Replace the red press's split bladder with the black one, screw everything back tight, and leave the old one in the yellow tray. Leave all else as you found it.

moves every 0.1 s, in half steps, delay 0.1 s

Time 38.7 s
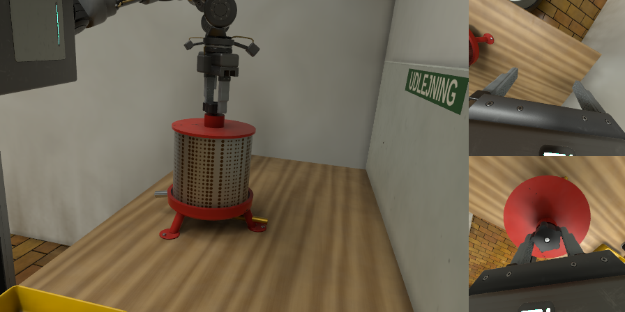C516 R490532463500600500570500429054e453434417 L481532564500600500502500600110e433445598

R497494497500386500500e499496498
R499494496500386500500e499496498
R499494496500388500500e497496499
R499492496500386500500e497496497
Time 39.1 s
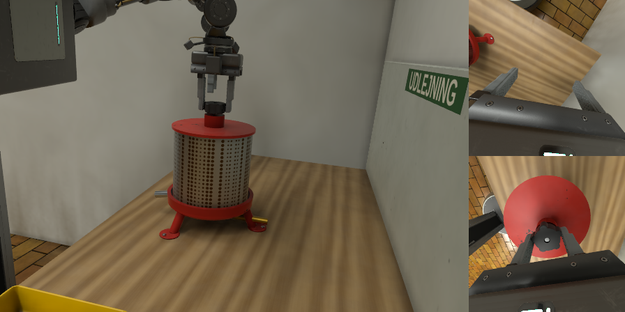C516 R490532463500600500600500504054e453434417 L481532564500600500502500600110e433445598

R499492496500386500500e499496496
R499492498500412500500e503502495
R499494498500454500500e503502495
hold
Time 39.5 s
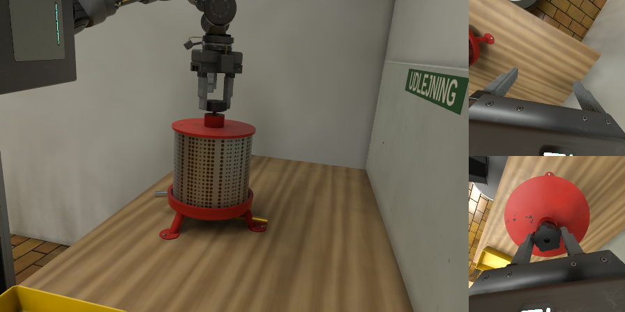C516 R489531463500600500579500561054e453434417 L481531564500600500502500600110e433445598

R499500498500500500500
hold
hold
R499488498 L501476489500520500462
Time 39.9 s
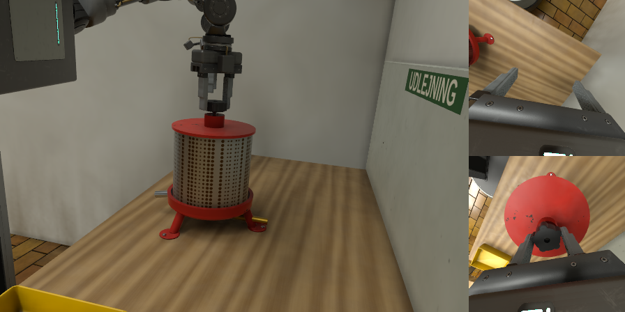C516 R489531463500600500579500561054e453434416 L481532564500600500502500600110e433445598

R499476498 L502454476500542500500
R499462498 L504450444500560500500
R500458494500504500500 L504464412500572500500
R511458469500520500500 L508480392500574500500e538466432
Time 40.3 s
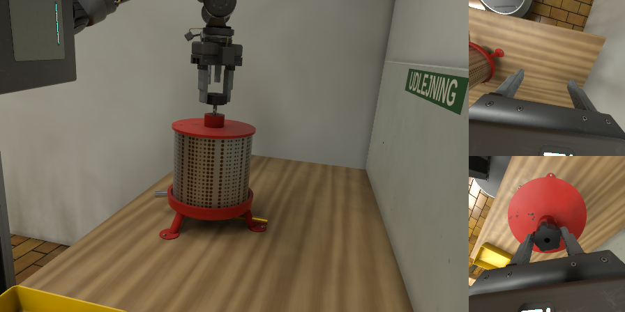C516 R489524463500600500580500560055e451430416 L482523553500600500541500591073e436439591

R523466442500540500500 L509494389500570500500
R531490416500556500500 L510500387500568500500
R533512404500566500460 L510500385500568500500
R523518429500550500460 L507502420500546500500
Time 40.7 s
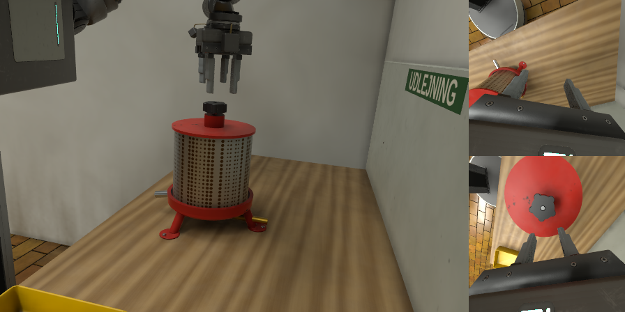C516 R495521447500600500596500527043e452430404 L484522530500600501581500559072e446434574

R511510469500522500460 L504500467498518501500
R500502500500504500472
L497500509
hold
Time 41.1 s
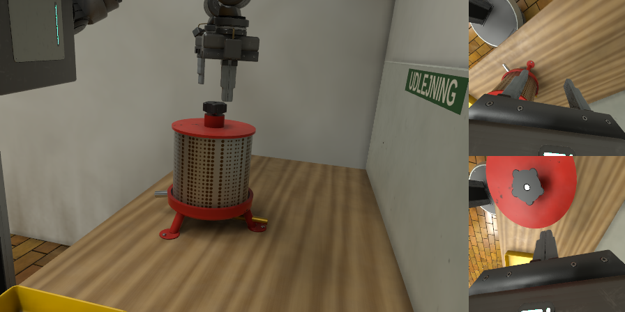C516 R496523444500600500599500517000e453431401 L484522526500600500585500552072e447434571

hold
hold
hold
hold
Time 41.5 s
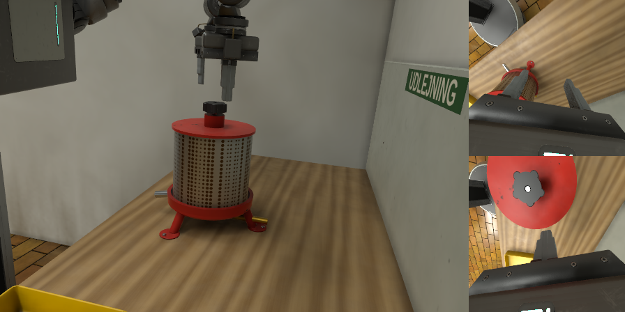C516 R497523443500600500598500517000e453431401 L484522525500600500585500553072e447434572

R499498503
R496500512500500500540
R487502532500502500540
R479502558500504500540
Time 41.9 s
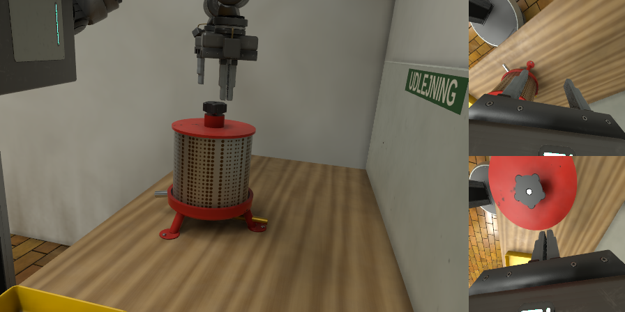C516 R495523447500600500599500517018e453432403 L484522525500600500585500553072e447434572

R474500578500504500540
R472500581498504501540
R477502563498504501530
R486502539
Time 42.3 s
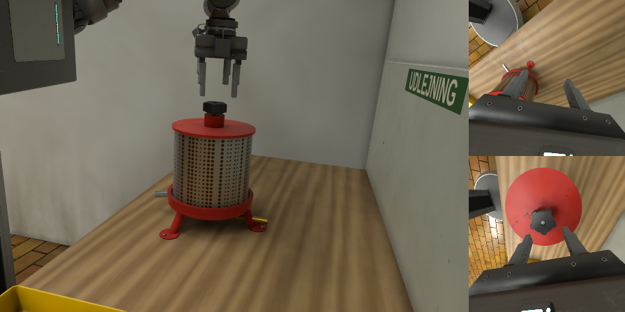C516 R490523462500600499599500514075e453433414 L484523526500600500585500553072e447434572

R494500515
R498500501
hold
hold
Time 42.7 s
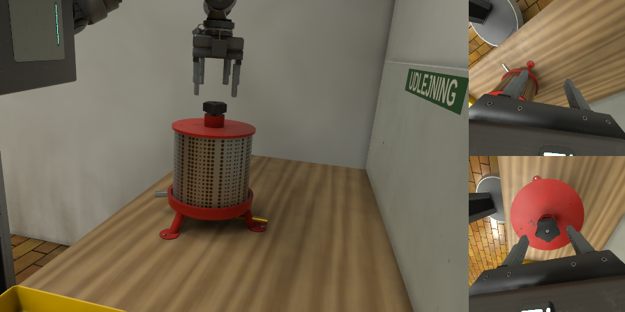C516 R489523464500600500599500513076e453433415 L484522525500600500585500553072e447434572

R500520500500512500500
R501540497500524500500
R503546495500520500500
R503534497
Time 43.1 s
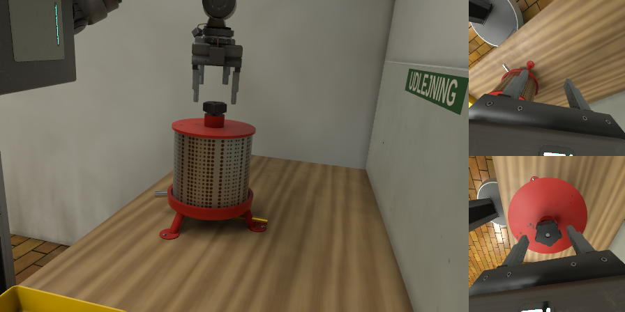C516 R489530463500600500600500502076e455438415 L484522525500600500585500553072e447434572

R500518500
R498506501
hold
hold
